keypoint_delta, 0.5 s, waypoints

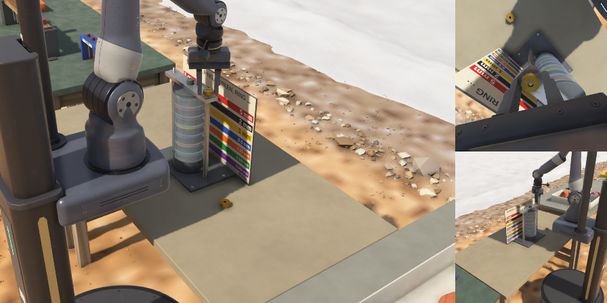R -23 664 1379, 0 100 1, -99 0 -15, 36. Base. Camera 975, 3 53 85, 100 -5 0

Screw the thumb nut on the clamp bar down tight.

R500500500463500546538500456
